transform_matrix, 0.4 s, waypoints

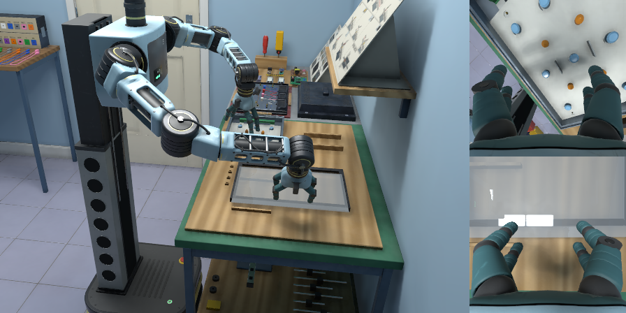R 576 -237 83, -2 50 -86, 100 1 -1, 84, tips 19 -51 132, 19 49 133, -19 50 133, -19 -49 133. L 367 230 86, -8 17 -98, 83 -54 -17, 112, tips 19 66 131, 19 -66 131, -19 -66 131, -19 67 131. Base. Camera 536 -1331 777, -11 87 -47, 99 13 2
right matrix: -0.007 1.000 -0.017 0.576 0.863 0.014 0.504 -0.237 0.505 -0.011 -0.863 0.083; gripper: 0.084; thumb: 0.019 -0.051 0.132; index: 0.019 0.049 0.133; middle: -0.019 0.050 0.133; ring: -0.019 -0.049 0.133
left matrix: 0.559 0.825 -0.083 0.367 0.823 -0.540 0.175 0.230 0.099 -0.166 -0.981 0.086; gripper: 0.112; thumb: 0.019 0.066 0.131; index: 0.019 -0.066 0.131; middle: -0.019 -0.066 0.131; ring: -0.019 0.067 0.131
base: 0.000 0.000 0.000

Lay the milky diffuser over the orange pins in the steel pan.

right matrix: -0.012 1.000 -0.008 0.585 0.866 0.014 0.499 -0.233 0.499 -0.001 -0.867 0.077; gripper: 0.095; thumb: 0.019 -0.056 0.132; index: 0.019 0.055 0.131; middle: -0.019 0.055 0.131; ring: -0.019 -0.055 0.131
left matrix: 0.942 0.330 -0.057 0.417 0.331 -0.944 -0.005 0.167 -0.056 -0.014 -0.998 0.087; thumb: 0.019 0.066 0.132; ring: -0.019 0.066 0.131
